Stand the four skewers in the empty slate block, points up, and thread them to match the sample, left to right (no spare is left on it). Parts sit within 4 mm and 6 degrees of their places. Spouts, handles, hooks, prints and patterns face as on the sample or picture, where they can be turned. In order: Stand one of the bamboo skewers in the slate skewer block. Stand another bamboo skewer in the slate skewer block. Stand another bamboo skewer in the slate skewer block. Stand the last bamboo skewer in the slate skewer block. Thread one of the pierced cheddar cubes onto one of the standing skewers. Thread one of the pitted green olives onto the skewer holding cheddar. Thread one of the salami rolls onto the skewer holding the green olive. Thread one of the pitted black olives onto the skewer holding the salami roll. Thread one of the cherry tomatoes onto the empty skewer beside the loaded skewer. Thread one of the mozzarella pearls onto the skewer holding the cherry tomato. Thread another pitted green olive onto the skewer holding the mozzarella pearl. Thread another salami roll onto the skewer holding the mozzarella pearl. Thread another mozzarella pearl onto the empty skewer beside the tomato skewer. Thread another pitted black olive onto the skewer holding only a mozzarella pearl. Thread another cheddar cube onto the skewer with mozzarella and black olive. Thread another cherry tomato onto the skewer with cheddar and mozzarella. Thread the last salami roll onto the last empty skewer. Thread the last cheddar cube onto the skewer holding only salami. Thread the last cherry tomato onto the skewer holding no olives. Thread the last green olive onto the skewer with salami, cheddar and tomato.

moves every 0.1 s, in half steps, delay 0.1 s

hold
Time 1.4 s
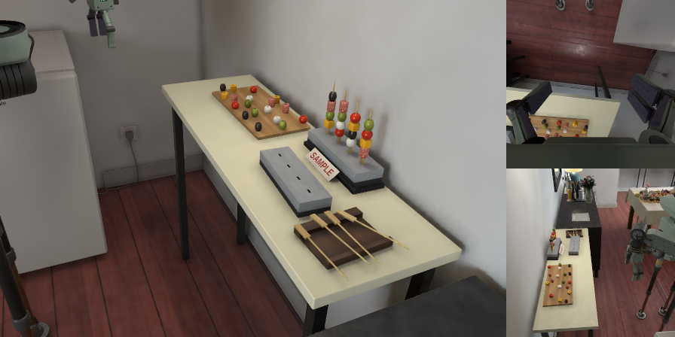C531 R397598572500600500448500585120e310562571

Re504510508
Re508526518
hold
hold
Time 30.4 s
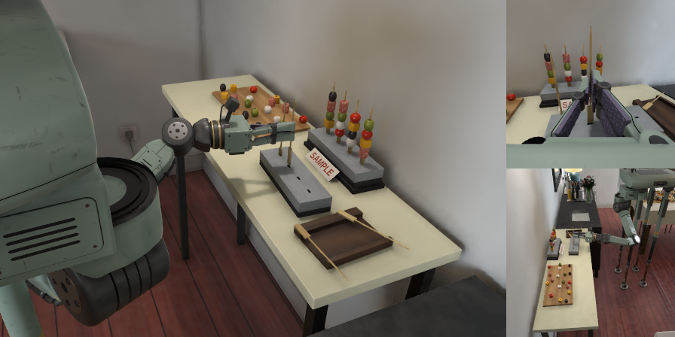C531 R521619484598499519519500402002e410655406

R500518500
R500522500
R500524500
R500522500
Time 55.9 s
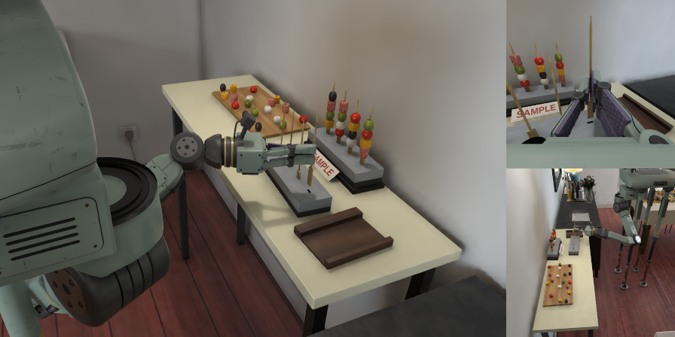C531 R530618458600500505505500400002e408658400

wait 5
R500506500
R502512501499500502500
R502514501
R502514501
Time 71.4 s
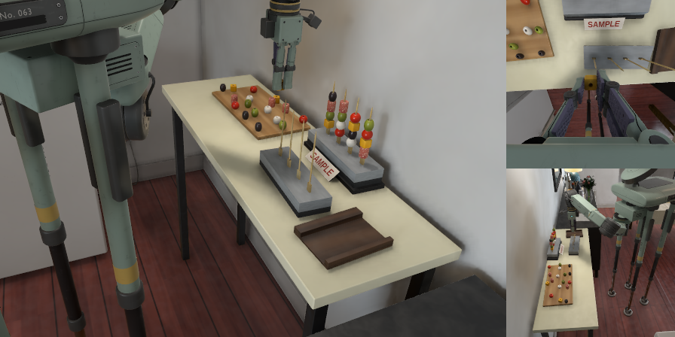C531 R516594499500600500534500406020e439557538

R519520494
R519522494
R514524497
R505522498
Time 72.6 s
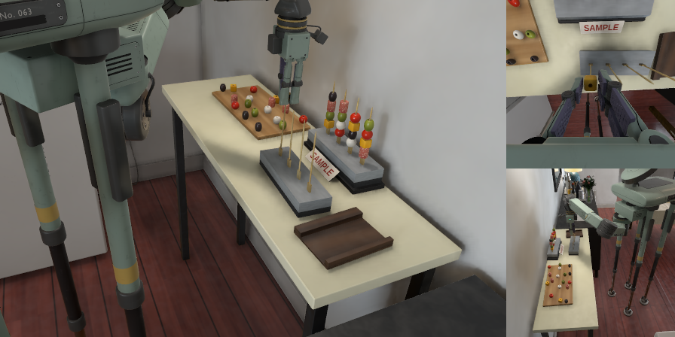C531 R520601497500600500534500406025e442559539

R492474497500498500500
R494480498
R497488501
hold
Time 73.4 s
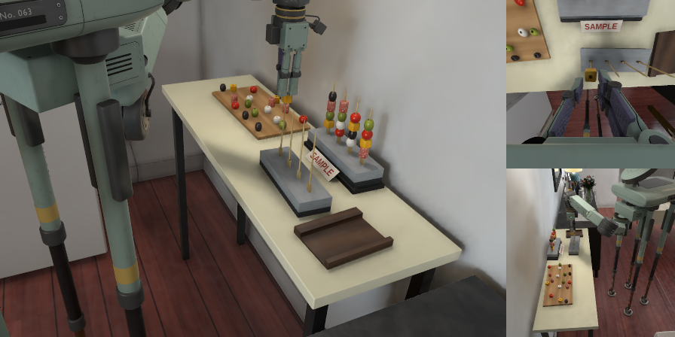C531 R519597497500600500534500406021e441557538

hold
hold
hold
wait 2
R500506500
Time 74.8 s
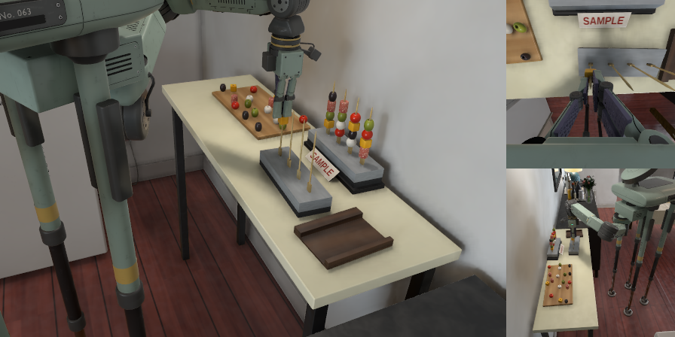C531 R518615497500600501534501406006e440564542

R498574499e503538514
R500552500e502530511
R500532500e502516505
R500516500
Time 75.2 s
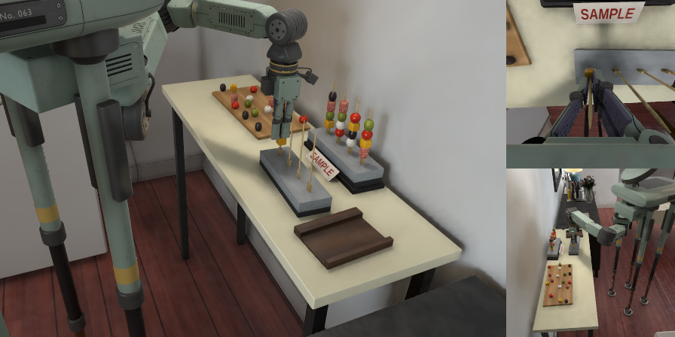C531 R517626497500600500534500406006e440569543

hold
hold
hold
R506494502499500502509
R517482506
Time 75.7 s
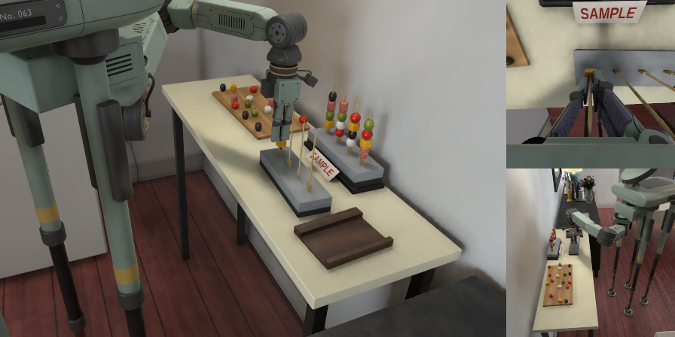C531 R517627497500600500534500406007e441569543

R544478520
R562484540
R539496567500496500500
R499504591501494498517
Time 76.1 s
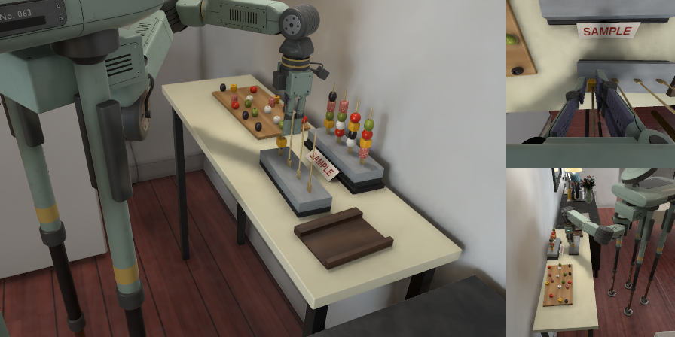C531 R527623503499600500535500406015e446569543

R471508602501492498500
R462510603501492498500
R461510601500492500500
R461510603500492500500
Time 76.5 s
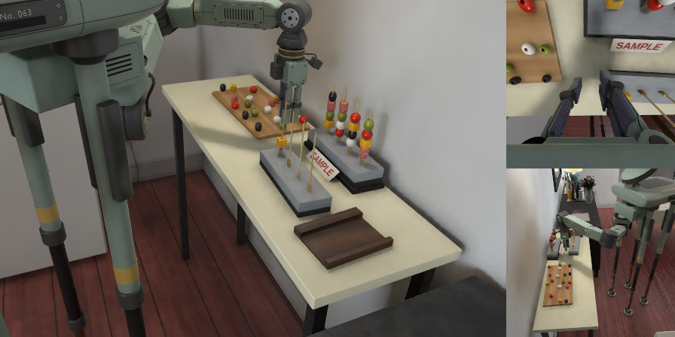C531 R521625525500600500540500408032e432573545

R461510601500494500500
R461512603502494501500
R461512601502492501500
R462512599502492501500
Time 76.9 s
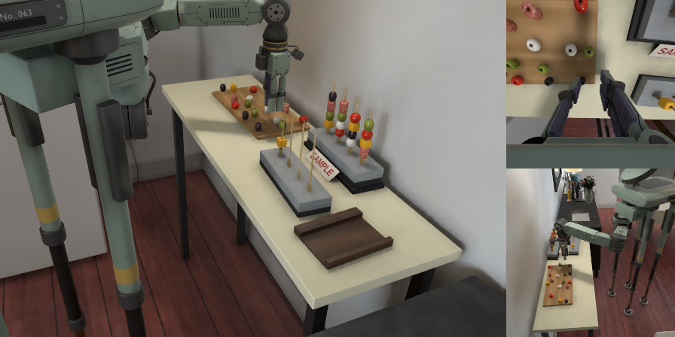C531 R512627547500600499545500411032e422576545

R466518594502492501500
R469526585502494501500
R480530556
R489526526501498498500
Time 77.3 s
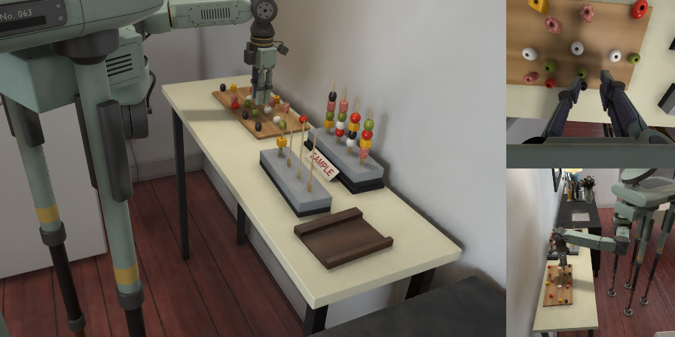C531 R505632566499600499549500413032e418580545

R497516509
hold
R502502501
hold
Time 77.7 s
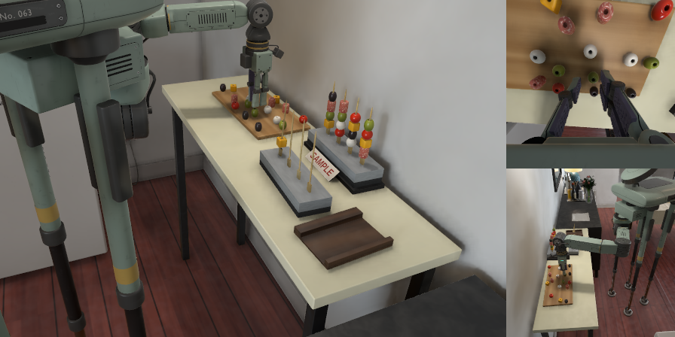C531 R504635568500600500550500413032e417581545

hold
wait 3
R498508493
R498518489
R497528490
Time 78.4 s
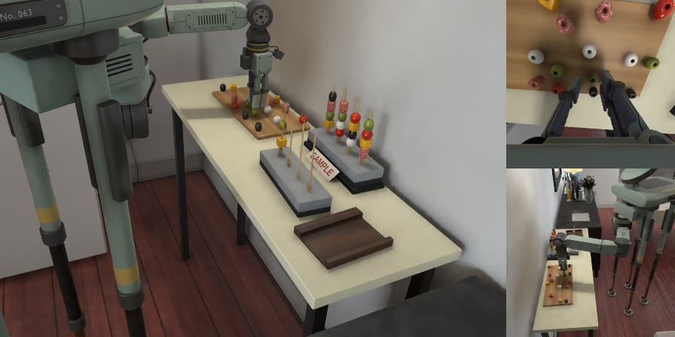C531 R504636567500600500550500413032e416582545

R499534497
R500530500
R501520498
R501510498
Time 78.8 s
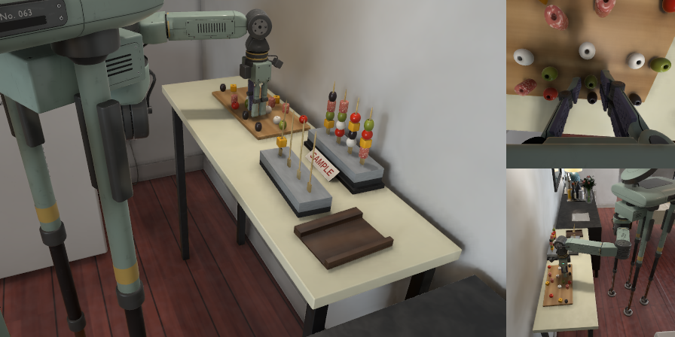C531 R504642566500600500550500413032e416585546

hold
hold
R499500502501500503487
hold
R500500500500500500500
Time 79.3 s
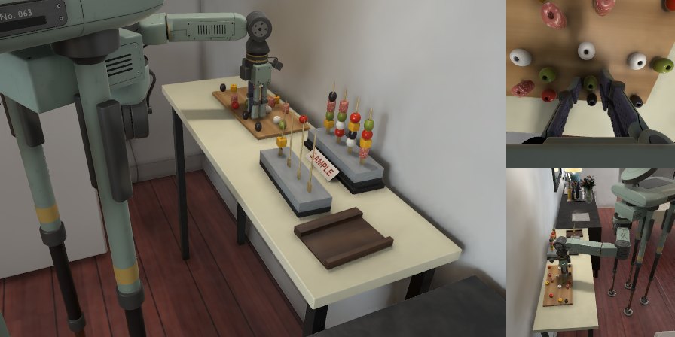C531 R504643566499600500550501413029e416585546

hold
hold
hold
R500486500e500500500
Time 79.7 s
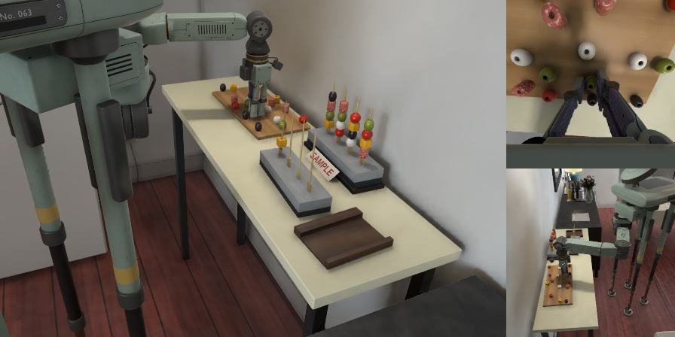C531 R504643566500600500550500413020e416585546

R501470498e503492499
R502446494e503478497
R503426486
R504418465500502500500
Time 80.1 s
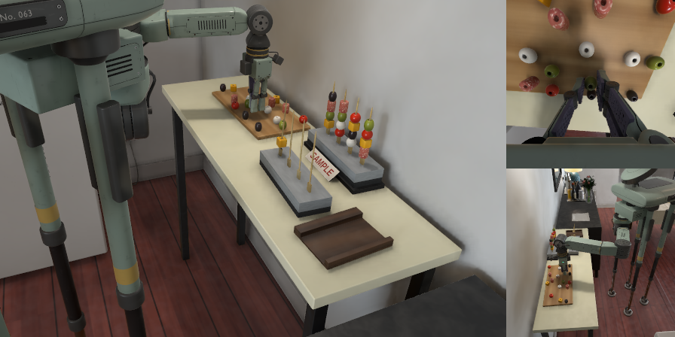C531 R504634565500600500550500413020e417580545

R508426443500506500500
R513432428500506500500
R514442420499506502500
R516448416499506502500
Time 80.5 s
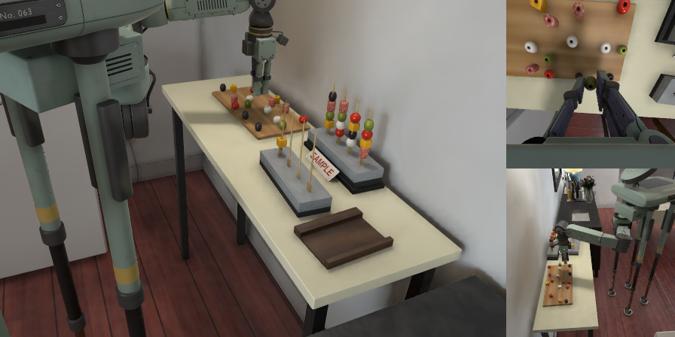C531 R506619553500600501547501412020e418572543

R515452412498506499500
R516456410498506499500
R515460412497506501500
R516460410499506502500
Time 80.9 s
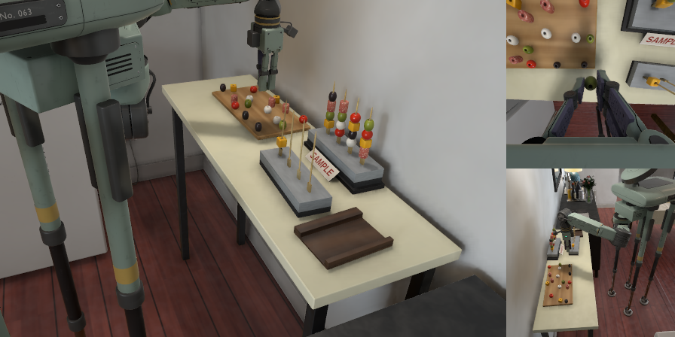C531 R510608534500600501542501409020e422565541

R516458408500506500500
R516460410498506499500
R516462410498508499500
R514462414498506499500e543474488
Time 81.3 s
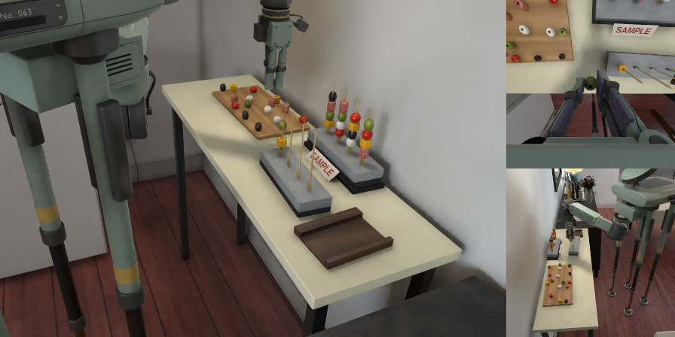C531 R513600514500600501538501408020e430557538

R514464420498506499500e554498498
R510476444e544508503
R505488470e525504501
R501494485e511496498
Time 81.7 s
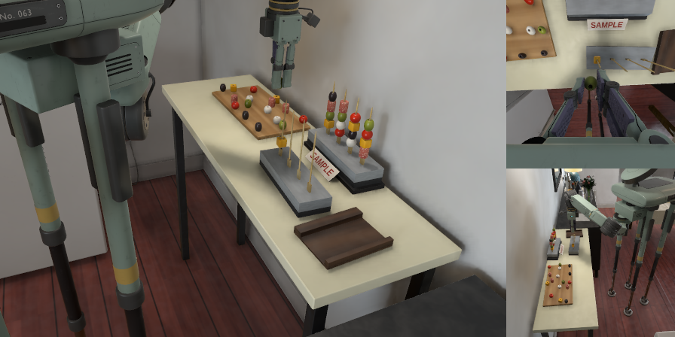C531 R516593499500600500535500406020e438556538

R503498492
R501500496500502500500
R500500500
hold
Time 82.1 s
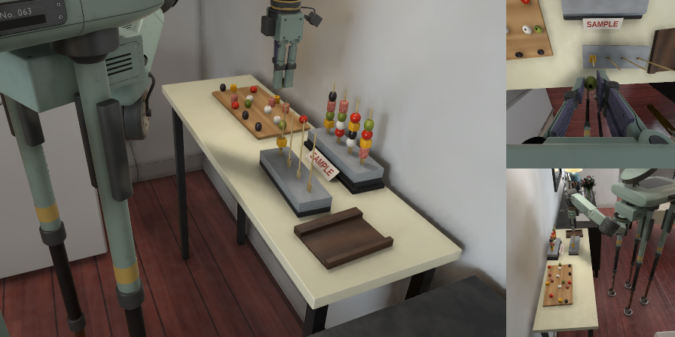C531 R516593498500600500534500406020e439556538

hold
hold
R508506501
R515514499
R522522499
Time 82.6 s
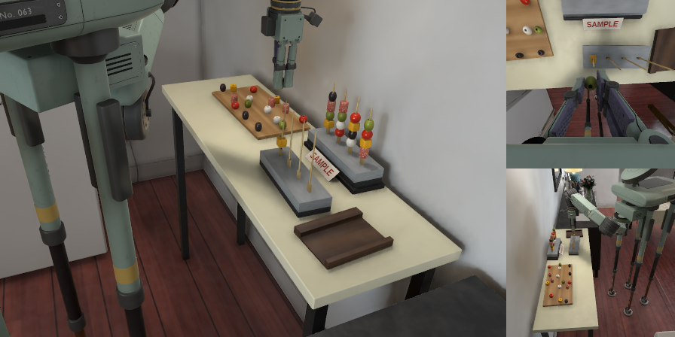C531 R517593498500600500534500406020e440556538

R522526499
R515526501
R504522499
R500520500
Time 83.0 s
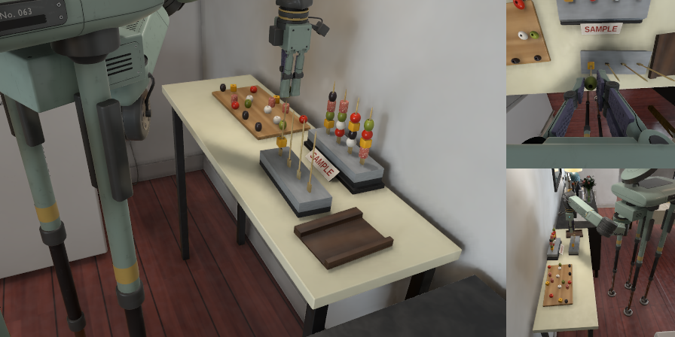C531 R521599498500600500534500406020e443558539

R500516500500500500507
hold
R500504500
hold
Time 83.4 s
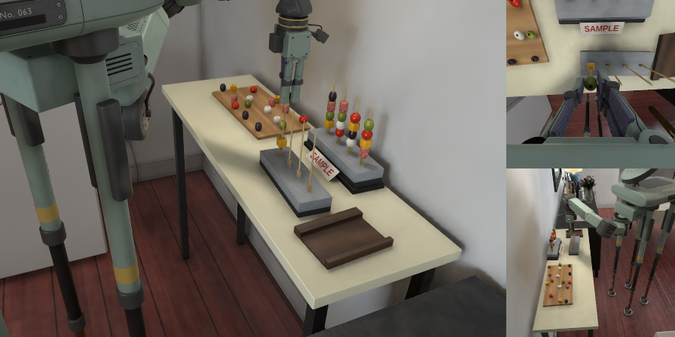C531 R521602498500600500534500406026e443559539

R498498499
R496484499
R492472497
R492470497
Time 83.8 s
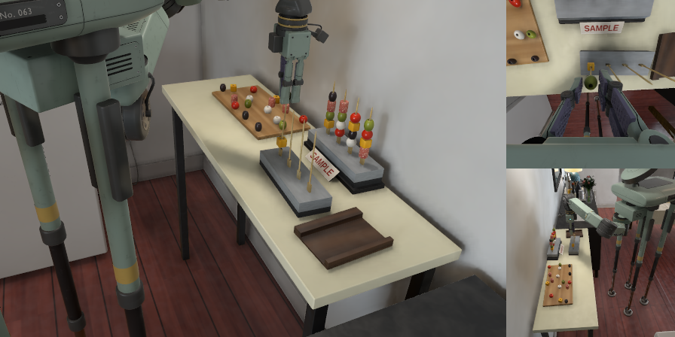C531 R520600498500600500534500406027e442557538

R494476498
hold
R498496499
R500500500500500500481
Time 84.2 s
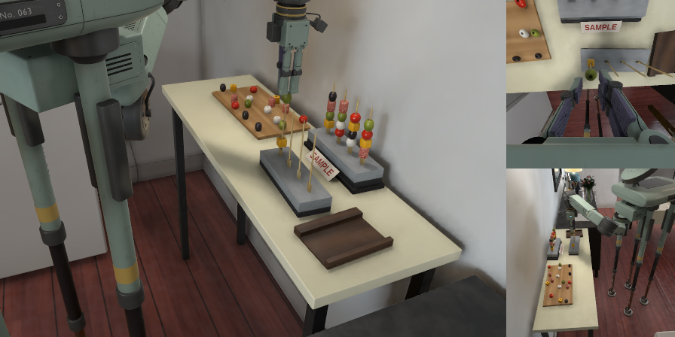C531 R519595497500600500534500406027e441556538

hold
R500500500
hold
hold
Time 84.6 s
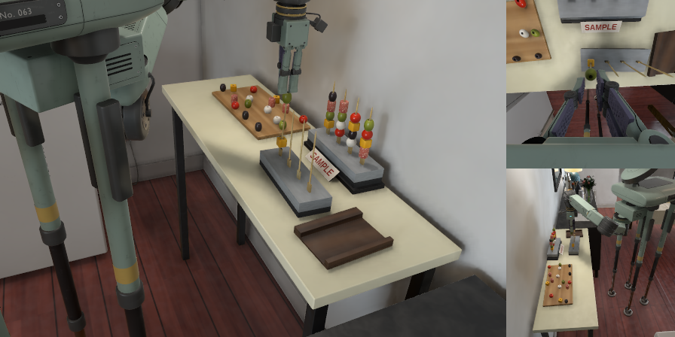C531 R519595497500600500534500406011e441556538

hold
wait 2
R500508500
R501518498
R496530499
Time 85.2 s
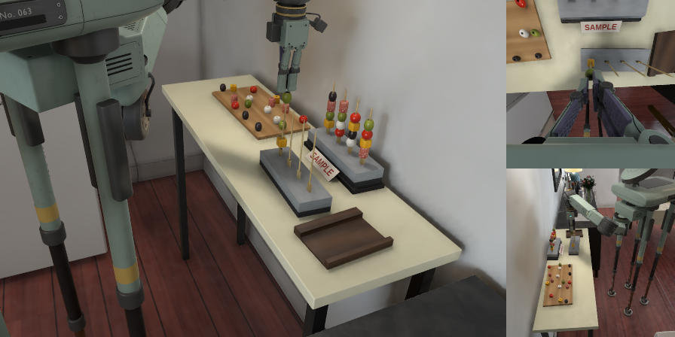C531 R519597497500600500534500406006e441557538

R492540497
R492560497
R494578498
R496586499
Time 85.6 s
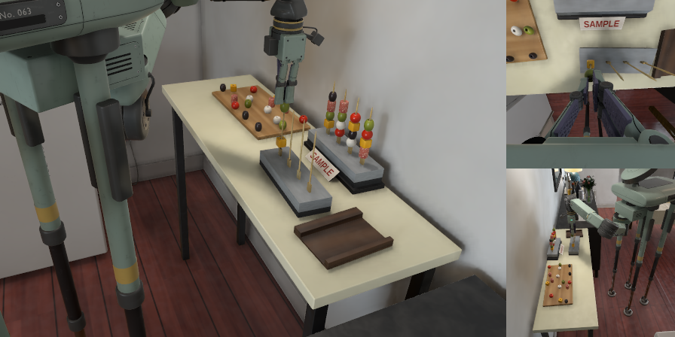C531 R518607497500600500534500406006e440561540

R498580499
R500560500
R500536500
R500514500
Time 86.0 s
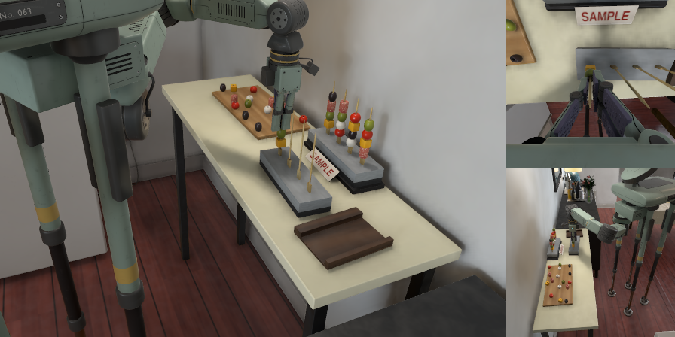C531 R517621496500600500534500406006e440566542

hold
R500504500
hold
hold
R501490503499500502509
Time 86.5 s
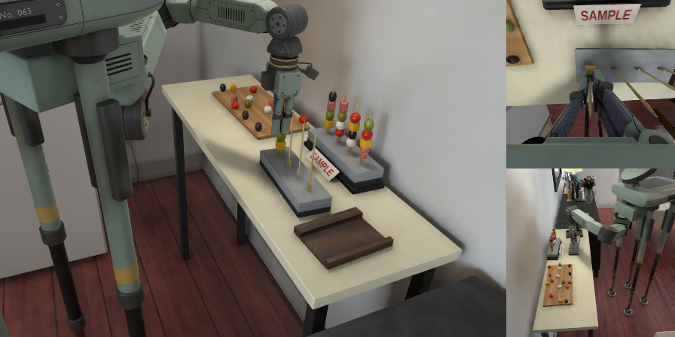C531 R517622496500600500534500406006e440566542

R511478506
R539476514e529500498
R564484528500498500500
R555496558500492500500
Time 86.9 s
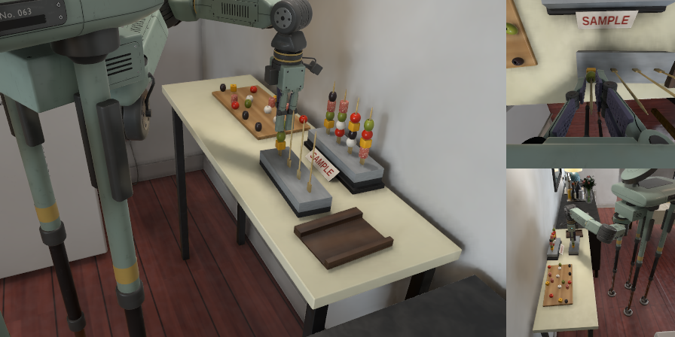C531 R523619499499600500534500406015e446566542

R529502585501486498516
R503508597501480498500
R492512604501478498500
R487512601500480500500
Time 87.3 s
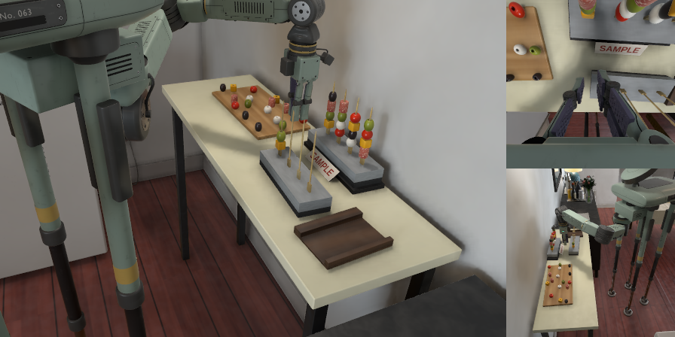C531 R528620517499600500545500411030e441569543

R484512603500480500500
R485512601503480499500
R485512601503478499500
R487510600502478501500
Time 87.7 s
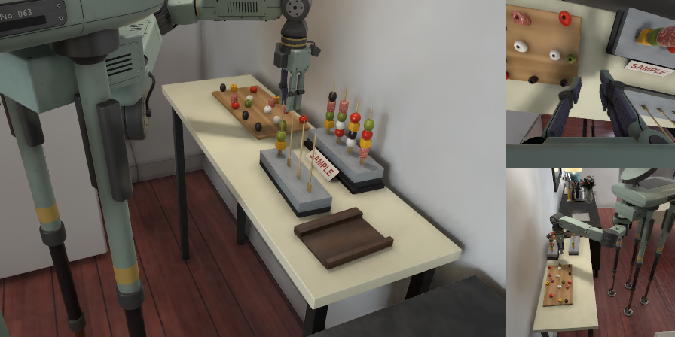C531 R525622539500600499558500418031e434571544

R487512601502478501500
R485512601502480501500
R485514601500480500500
R487514601501480498500
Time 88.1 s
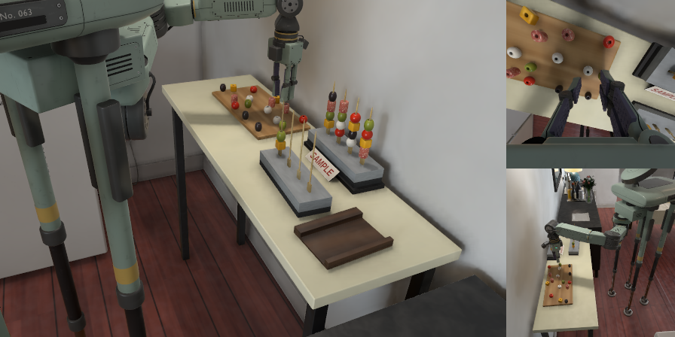C531 R521625561499600499570500429031e433574545

R488516598503480499500
R488520591502480501500
R489528577502484501500
R494528551503490499500
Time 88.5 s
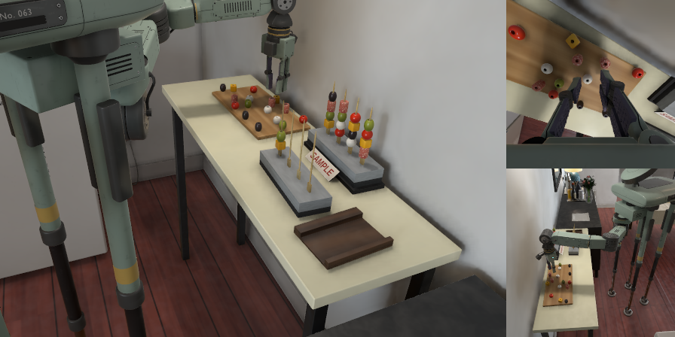C531 R518629581499600499580500440031e436578546

R498524523503496499500
R501514509
R501508503
hold
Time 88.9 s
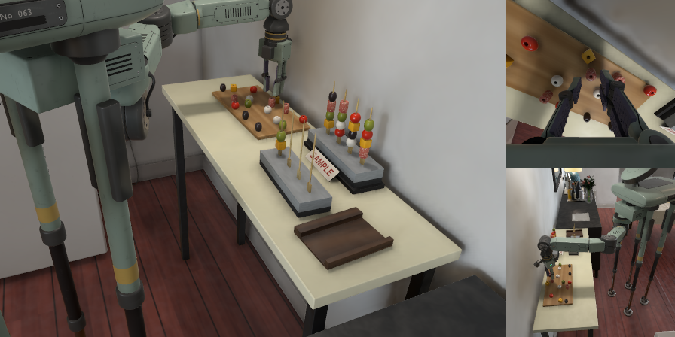C531 R517633586500600500582500442031e437579547

hold
R500500500
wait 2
R500508500
R500518500
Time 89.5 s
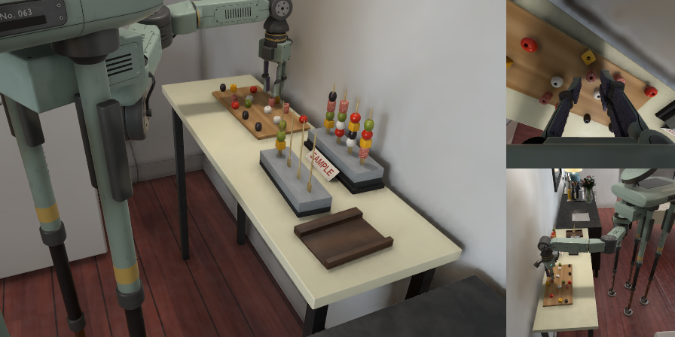C531 R517634586500600500582500442031e437580547

R500530500
R501534498
R501528498
R500518500
